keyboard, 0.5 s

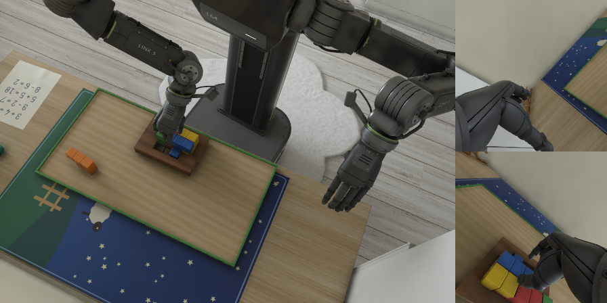R -75 913 487, 2 100 -1, -48 0 -88, 20, tips 13 16 105, 13 61 105, 6 37 55, -9 35 48, -18 34 44. L 270 697 284, 0 100 0, 53 0 85, 81, tips 13 10 103, 18 -89 104, 3 -90 105, -11 -90 102, -24 -88 86. Base. Camera 1006, 6 90 44, 100 -7 0

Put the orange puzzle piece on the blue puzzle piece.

R> a99 r1 s21 k4 e37 l3 x1 middle -1 0 4 ring 0 -1 5 little 1 -1 3
